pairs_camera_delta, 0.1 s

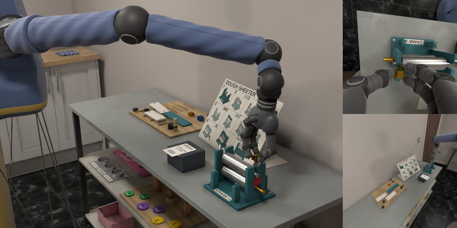R 283 133 1445, -6 88 47, -52 -43 74, 17, tips 0 -21 176, 15 19 177, -15 18 178. Base. Camera 812, -3 -94 -34

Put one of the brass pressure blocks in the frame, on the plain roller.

position x=-1 y=+5 z=+3 rotation rx=-1.5 ry=-0.9 rz=-0.5 grip=-15 thumb thumb_x=+0 thumb_y=+8 thumb_z=-4 index index_x=+0 index_y=-5 index_z=-2 middle middle_x=+0 middle_y=-6 middle_z=-2 | base forward=+0 left=+0 turn_left=+0.0
